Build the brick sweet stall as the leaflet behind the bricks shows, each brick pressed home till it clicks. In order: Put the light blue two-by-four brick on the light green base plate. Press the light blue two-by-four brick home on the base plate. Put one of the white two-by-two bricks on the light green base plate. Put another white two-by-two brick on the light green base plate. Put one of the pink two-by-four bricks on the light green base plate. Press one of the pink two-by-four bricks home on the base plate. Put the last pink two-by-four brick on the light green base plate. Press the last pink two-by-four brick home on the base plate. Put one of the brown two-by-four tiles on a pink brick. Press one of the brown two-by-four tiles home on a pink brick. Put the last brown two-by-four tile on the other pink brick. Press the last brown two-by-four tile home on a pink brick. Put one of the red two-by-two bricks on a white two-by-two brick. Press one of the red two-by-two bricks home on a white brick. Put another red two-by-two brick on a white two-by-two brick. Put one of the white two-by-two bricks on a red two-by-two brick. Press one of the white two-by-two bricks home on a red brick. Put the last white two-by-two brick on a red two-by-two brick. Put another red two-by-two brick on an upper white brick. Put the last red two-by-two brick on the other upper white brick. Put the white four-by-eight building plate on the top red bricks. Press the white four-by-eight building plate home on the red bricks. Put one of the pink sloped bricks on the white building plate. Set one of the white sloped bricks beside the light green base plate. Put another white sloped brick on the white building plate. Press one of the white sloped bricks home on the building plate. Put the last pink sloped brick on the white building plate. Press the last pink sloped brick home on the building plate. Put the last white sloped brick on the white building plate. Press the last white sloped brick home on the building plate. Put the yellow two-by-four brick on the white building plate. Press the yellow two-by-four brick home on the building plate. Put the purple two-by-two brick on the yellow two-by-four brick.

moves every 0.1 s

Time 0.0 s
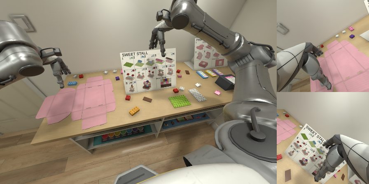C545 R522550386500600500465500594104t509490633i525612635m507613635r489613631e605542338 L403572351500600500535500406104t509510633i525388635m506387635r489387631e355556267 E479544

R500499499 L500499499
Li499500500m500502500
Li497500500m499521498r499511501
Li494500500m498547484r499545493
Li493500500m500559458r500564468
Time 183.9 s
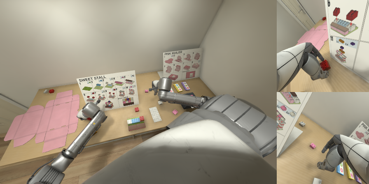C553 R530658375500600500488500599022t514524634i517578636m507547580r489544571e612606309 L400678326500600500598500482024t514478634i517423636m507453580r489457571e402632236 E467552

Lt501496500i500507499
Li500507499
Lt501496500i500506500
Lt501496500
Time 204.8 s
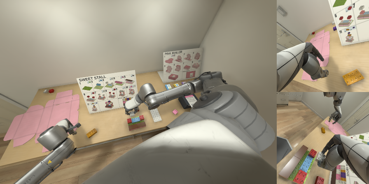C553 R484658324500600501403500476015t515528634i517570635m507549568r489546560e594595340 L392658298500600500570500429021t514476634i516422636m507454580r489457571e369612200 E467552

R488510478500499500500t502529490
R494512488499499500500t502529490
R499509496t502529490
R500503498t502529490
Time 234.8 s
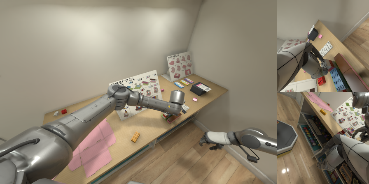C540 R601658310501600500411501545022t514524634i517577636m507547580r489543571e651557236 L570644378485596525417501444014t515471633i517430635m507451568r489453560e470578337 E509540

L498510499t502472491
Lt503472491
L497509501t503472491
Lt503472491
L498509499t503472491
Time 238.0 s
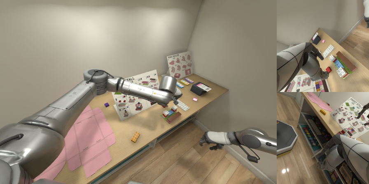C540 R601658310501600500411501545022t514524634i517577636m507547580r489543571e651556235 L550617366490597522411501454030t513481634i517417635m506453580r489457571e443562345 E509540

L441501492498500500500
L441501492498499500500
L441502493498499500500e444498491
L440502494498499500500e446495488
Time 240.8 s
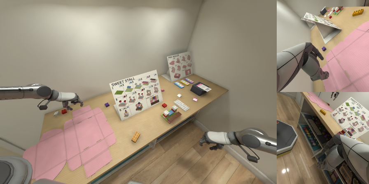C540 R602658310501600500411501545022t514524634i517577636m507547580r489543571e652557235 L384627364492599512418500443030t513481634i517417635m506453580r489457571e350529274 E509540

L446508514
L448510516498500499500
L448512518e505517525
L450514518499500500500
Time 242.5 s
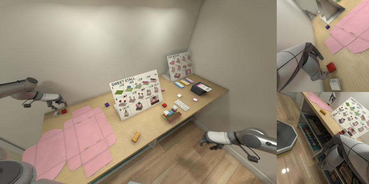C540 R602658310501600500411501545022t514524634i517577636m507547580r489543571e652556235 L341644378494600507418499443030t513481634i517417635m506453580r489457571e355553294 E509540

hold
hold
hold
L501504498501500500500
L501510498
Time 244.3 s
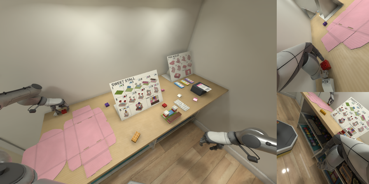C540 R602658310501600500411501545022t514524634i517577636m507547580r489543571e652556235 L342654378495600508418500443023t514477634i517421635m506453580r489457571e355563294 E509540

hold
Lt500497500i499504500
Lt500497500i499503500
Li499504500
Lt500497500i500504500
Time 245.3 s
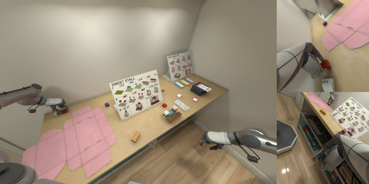C540 R602658310501600500411501545022t514524634i517577636m507547580r489543571e652556235 L342654378495600508418500443014t515471634i516429635m506453578r489456570e355562294 E509540

Lt503472490i505527489m500500496r500500497
Lt503471490i505528490m500500497r500500497
Lt502471490m500500497r500500497
Lt503472490i502528489m500500497r500500497
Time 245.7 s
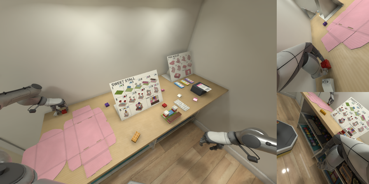C540 R602658310501600500411501545022t514524634i517577636m507547580r489543571e652556235 L342654378495600508418500443013t515470634i518429635m507453574r489456566e355562294 E509540

Lt503472490m500500497r500499497
Lt503472490m500500497r500499497
L501497499t503472490m500500497r500499497
L501490499t503472490m500500497r500499497
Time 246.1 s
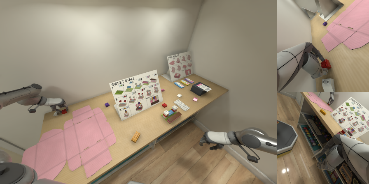C540 R602658310501600500411501545022t514524634i517577636m507547580r489543571e652556235 L342654378495600508418500443013t515470634i519429635m507453571r489455563e355562294 E509540

L502480498t503472490m500499497
L509470496t503472490r500499498
L519465493500499500500t504472490m500499499r500499499
L533467489500498500500t504472490
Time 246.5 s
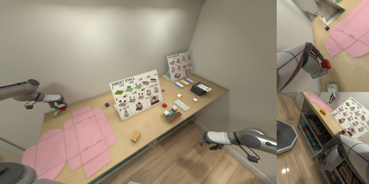C540 R602658310501600500411501545022t514524634i517577636m507547580r489543571e652556235 L347642376494599508419500442013t515470634i519429635m507452568r489454560e352553289 E509540

L545473484500497500500t504472490
L553481482500497500500t504472490
L556487482500497499500
L557492482500498499500
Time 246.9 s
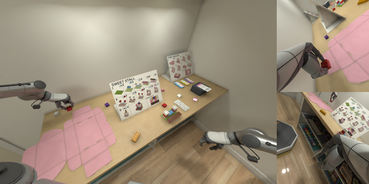C540 R602658310501600500411501545022t514524634i517577636m507547580r489543571e652556235 L368635370493599508421500438013t515470634i519429635m507452568r489454560e349539280 E509540

L556495482500498499500
L556496483500498499500
L557495485
L559494487e501498503
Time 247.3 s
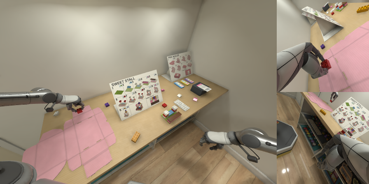C540 R602658310501600500411501545022t514524634i517577636m507547580r489543571e652556235 L391634363493599508423500437013t515470634i519429635m507452568r489454560e349535276 E509540

L559494488
L559493489
L558494490500501500500
L558493492500502499500
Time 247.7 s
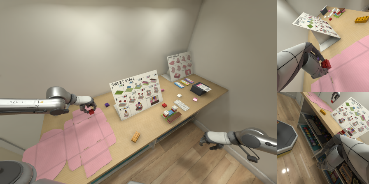C540 R602658310501600500411501545022t514524634i517577636m507547580r489543571e652557236 L416631359493599507422499438013t515470634i519429635m507452568r489454560e350538280 E509540

L557493494500502499500
L557492495501503499500
L557491496501504500500
L557491497500504500500
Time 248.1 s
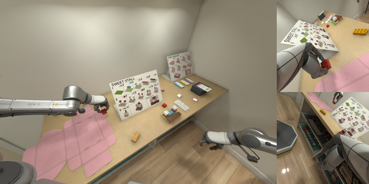C540 R602658310501600500411501545022t514524634i517577636m507547580r489543571e652557235 L439628357493599508419499441013t515470634i519429635m507452568r489454560e352548290 E509540

L558491498500504499500e520524539
L558492498500504499500t507472490
L558492498t507472490
L558492499500503500500t507472490
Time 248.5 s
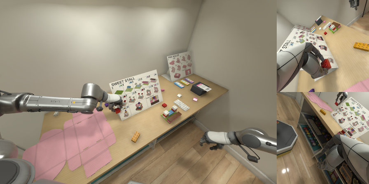C540 R602658310501600500411501545022t514524634i517577636m507547580r489543571e652556235 L463625357494600508417500445013t515470634i519429635m507452568r489454560e362558306 E509540

L557492500t507472490
L557493502500502499500t507472490
L558493502501502499500t507472490
L558494502t507472490
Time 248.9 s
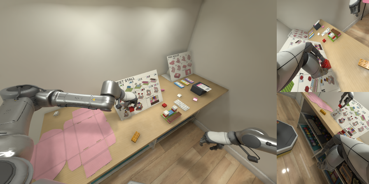C540 R602658310501600500411501545022t514524634i517577636m507547580r489543571e652556235 L487622358495600508415500447013t515470634i519429635m507452568r489454560e378567322 E509540

L557494503t508472490e554510535
L557494504500500500500t508472490e556506532
L557495505t508472490
L557496506t508472490
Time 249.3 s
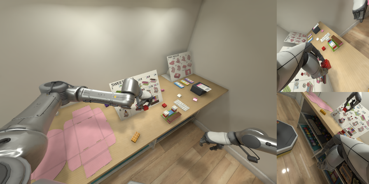C540 R602658310501600500411501545022t514524634i517577636m507547580r489543571e652556235 L511621360494600507415499448013t515470634i519429635m507452568r489454560e401571335 E509540

L556497507501499499500t508472490
L556499506t508472490
L555502506500499500500t509472490
L554507507500499500500t509472490e556504508
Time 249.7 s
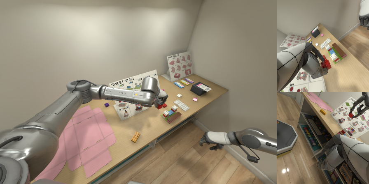C540 R602658310501600500411501545022t514524634i517577636m507547580r489543571e651556235 L535621363493600507416498446013t515470634i519429635m507452568r489454560e424574342 E509540

L549514506501499499500t509472490
L538521505501499499500t509472490
L525525503t509472490
L511525502t509472490
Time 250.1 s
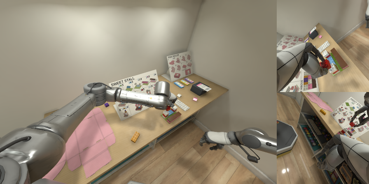C540 R601658310501600500411501545022t514524634i517577636m507547580r489543571e651556235 L550630365493600507416498446013t515470634i519429635m507452568r489454560e441578342 E509540

L502522500t510472490
L498513499t510472490
Lt510472490
Lt510472490
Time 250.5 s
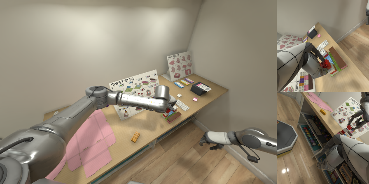C540 R601658310501600500411501545022t514524634i517577636m507547580r489543571e651556235 L550635365494600508416499445013t515470634i519429635m507452568r489454560e443582340 E509540

Lt510472490
L499499500t510472490
Lt511472490
L498500499500498499500t511472490
L496501499501495498500t511472490
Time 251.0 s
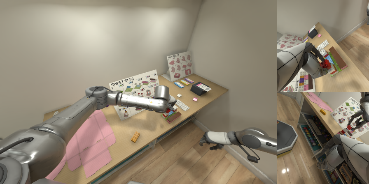C540 R601658310501600500411501545022t514524634i517577636m507547580r489543571e651556235 L550635365494600507417500444013t515470634i519429635m507452568r489454560e442583340 E509540

L495503499501495498500t511472490
L496505500t511472490
L498505499t511471490
L499504499t511471490
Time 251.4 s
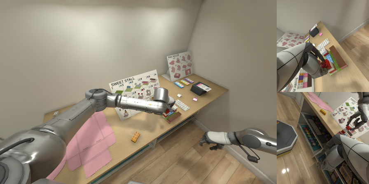C540 R601658310501600500411501545022t514524634i517577636m507547580r489543571e651556235 L549637365496600508419501441013t515470634i519429636m507452568r489454560e441586339 E509540

L499502499t512471490
L499500498t512471490
L500500498t512471490
L501500499t512472490
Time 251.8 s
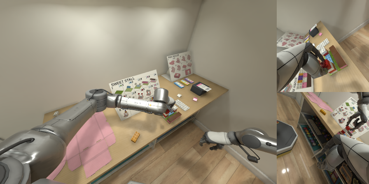C540 R601658310501600500411501545022t514524634i517577636m507547580r489543571e651556235 L549638365496600508419501441013t515470634i519429635m507452568r489454560e442586339 E509540

L500500501t512472490
L499500502t512471490
L498500501t513471490
L496500500t513471490
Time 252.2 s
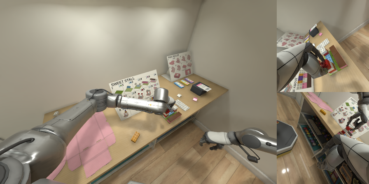C540 R601658310501600500411501545022t514524634i517577636m507547580r489543571e651556235 L549638365496600508419501441013t515470634i519429636m507452568r489454560e442586339 E509540

L496500499t513472490
L496500497t513472490
L499500496t513472490
L501500497t513472490
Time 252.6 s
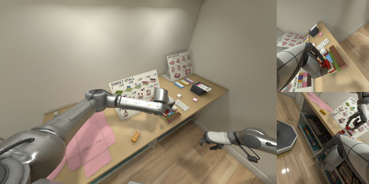C540 R601658310501600500411501545022t514524634i517577636m507547580r489543571e651556235 L549638365496600508419501441013t515470634i519429635m507452568r489454560e441586339 E509540

Lt513471490
L500500500t514471490
L499501501t514471490
L499503501t514471490
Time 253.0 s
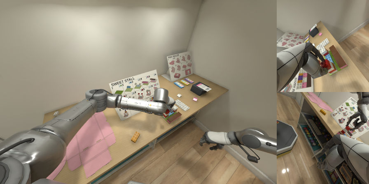C540 R601658310501600500411501545022t514524634i517577636m507547580r489543571e651556235 L549638365496600508419501441013t515470634i519429635m507452568r489454560e442586339 E509540

L498506500t514471490
L498510499t514471489e500504498
L498511499t514471489e500504498
Lt514471489e500502499
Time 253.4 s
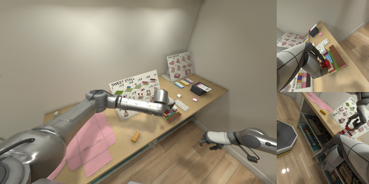C540 R602658310501600500411501545022t514524634i517577636m507547580r489543571e652557236 L549639365496600509419502441013t515469633i519429635m507452568r489454560e442587340 E509540

L497508500t503473491
L497508501t503473491
Lt503473491
L498508499t503472491
L499505499t503472490
L499501500t503472490
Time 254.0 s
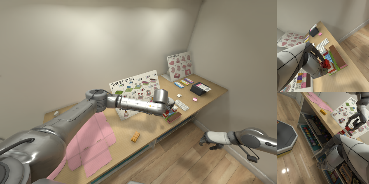C540 R602658310501600500411501545022t514524634i517577636m507547580r489543571e652557236 L549639365496600508419502441013t515470634i519429635m507452568r489454560e442586340 E509540

L499499500t503472490
L498499500t503472490
L498499500t503472490
Lt503472490
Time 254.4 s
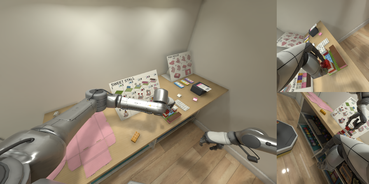C540 R601658310501600500411501545022t514524634i517577636m507547580r489543571e651556235 L549639365496600508419501441013t515470634i519429635m507452568r489454560e441586339 E509540

Lt503472490
Lt501485496i500515495
Lt500500499i500501500
Lt500501500i500499500
hold
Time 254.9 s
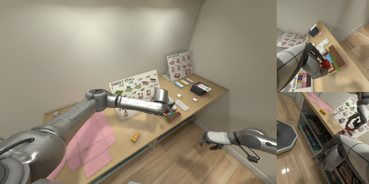C540 R601658310501600500411501545022t514524634i517577636m507547580r489543571e651556235 L549639365496600508419501441016t515472633i518427636m507452568r489454560e441586339 E509540

Lt500500501i501500500
Lt500501500i501499500
Lt500503500i501497500
Li500496500
Li500498500m500500501r500500501
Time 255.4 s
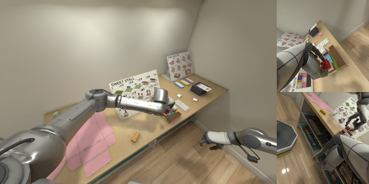C540 R601658310501600500411501545022t514524634i517577636m507547580r489543571e651556235 L549639365495600508419501441021t514475634i519424636m507452568r489454560e441586339 E509540

Lt500501500i498499500m500501506r500502505
R497496501t500497500i500503500 L499495499i498500500m500502508r500503507
R494490505t499495500i500505500 L499488499i498500500m500502508r500503507
R487487513500501500500 L496482500m500500506r500501506
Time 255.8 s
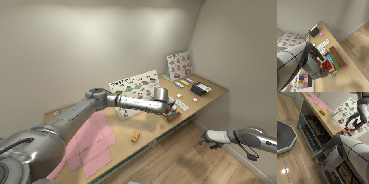C540 R600656311501600500411501546027t514521634i517581636m507547580r489543571e651556235 L549636365496600508419501441021t514475634i517423636m507454576r489457568e441585340 E509540

R478489522 L490479501i499500500m500499504r500500504
R471492532500502500500 L479481502m500499502
R468494540 L466485505m500500502
R468492545501502500500 L457489506m500500501r500500501e461490500
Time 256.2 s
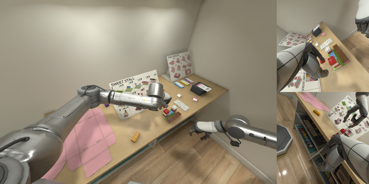C540 R589653325501600499412501547029t513519634i517582636m507547580r489543571e650563245 L539629367496600508419501441021t514475634i517423636m507453580r489457571e433581341 E509540

R471487547 L456490507e460488499
R477482548501501500500 L461491505500500500500
R481479549501501500500 L467493504
R485477549 L474494503
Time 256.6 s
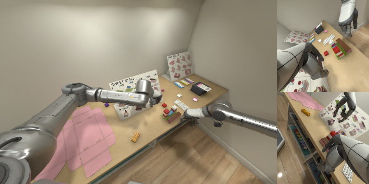C540 R580646346501600499413501549029t513519634i517582636m507547580r489543571e645569261 L524626369496600509419502441021t514475634i517423636m507453580r489457571e418577339 E509540

R487475549501502500500e483500540 L479495503
R486474548500503500500 L486496501
R484474548500505500500 L493498500
R481476547501507500500
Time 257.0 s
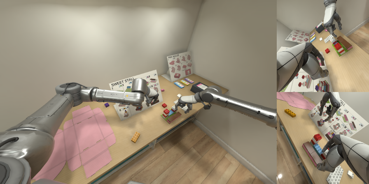C540 R575636366500600499416501554029t513519634i517582636m507547580r489543571e638569277 L520625370496600508419502441021t514475634i517423636m507453580r489457571e413576338 E509540

R477478546501511500500
R473482544501514499500 L499499499
R470485540501517499500
R469494535502518500500
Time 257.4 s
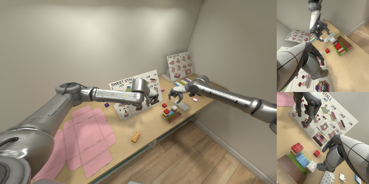C540 R564630384500600499428501570029t513519634i517582636m507547580r489543571e628569291 L520625370496600508419501441021t514475634i517423636m507453580r489457571e413576338 E509540

R470505532502519500500
R476518525501516500500
R483527516501511500500e478520514
R491530508502506500500e485519507
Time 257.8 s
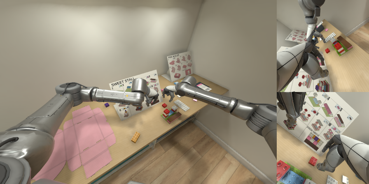C540 R555637394500600499443501582029t513519634i517582636m507547580r489543571e618575299 L520625369496600508419501441021t514475634i517423636m507453580r489457571e413576338 E509540

R496526502
R499518499
hold
R500502499
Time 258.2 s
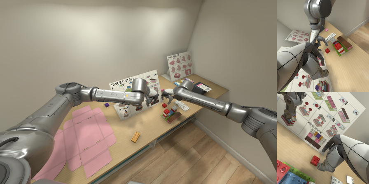C540 R554644394500600500444500583029t513519634i517582636m507547580r489543571e615580299 L520625369496600508419501441021t514475634i517423636m507453580r489457571e413576338 E509540

hold
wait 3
R499498498 L499500498
hold
hold
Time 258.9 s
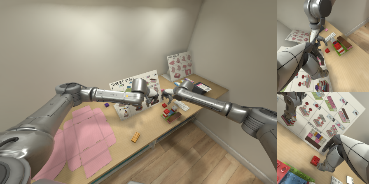C540 R554644394500600500444500583029t513519634i517582636m507547580r489543571e616580299 L520625369496600508419501441021t514475634i517423636m507453580r489457571e413576338 E509540

hold
R500505498
R500511498499501500500
R500517498
R500519498
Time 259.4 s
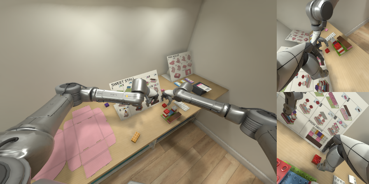C540 R555648394500600499445500583029t513519634i517582636m507547580r489543571e615582299 L520625369496600508419501441021t514475634i517423636m507453580r489457571e413576338 E509540

R500518498
R499513498
R499507499
R500504499
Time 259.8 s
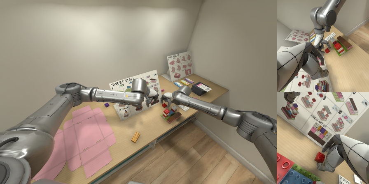C540 R555654394500600499444500583029t513519634i517582636m507547580r489543571e613586299 L520625369496600508419501441021t514475634i517423636m507453580r489457571e413576338 E509540

R500502499
hold
hold
Rt501504500i500498500
Rt501507500i500494500
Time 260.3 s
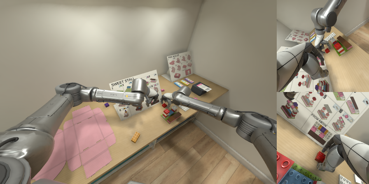C540 R555655394500600499445500583029t513520634i517582636m507547580r489543571e613586299 L520625369496600508419501441021t514475634i517423636m507453580r489457571e413576338 E509540

hold
Rt501505500i500494500
Rt501504500i500494500
Rt501504500i500494500
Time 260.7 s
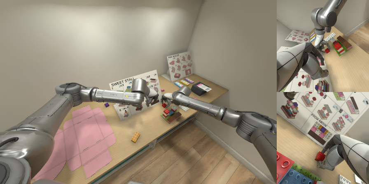C540 R555655394500600499445500583018t515527634i517575636m507547580r489543571e613586299 L520625369496600508419501441021t514475634i517423636m507453580r489457571e413576338 E509540

Rt501504500i500494500
Rt500505499i500494499
Rt501516496i502483495m500500497r500500498
Rt503527491i504474490r500500497
Rt503530489i505471488m500500496r500500497
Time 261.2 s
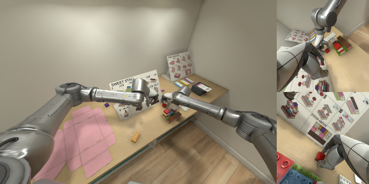C540 R555655394500600499445500583014t515529634i517571635m507548578r489543569e613586299 L520625369496600508419501441021t514475634i517423636m507453580r489457571e413576338 E509540

Rt503531488i505470488m500500497r500500497
Rt503531489m500500497r500500497
Rt503530489m500500497r500500497
Rt503530489m500500497r500501497
